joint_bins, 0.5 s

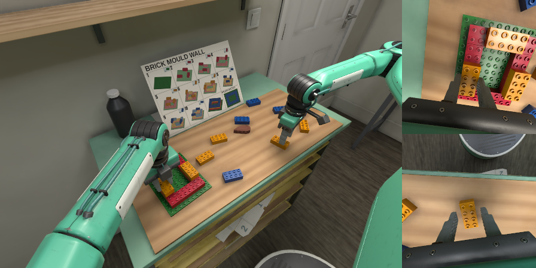R joints 100 66 -99 133 -86 87 -112, 417 -274 57, 0 1 -100, 2 100 1, 44. L joints 101 35 -101 96 98 -84 50, 611 155 64, 0 0 -100, -17 -98 0, 30. Torso joints 553. Camera 287 315 600, 50 -52 -70, -74 -67 -4

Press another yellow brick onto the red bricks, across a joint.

117 128 123 126 115 120 127 103 119 127 126 124 123 134 126 47 128
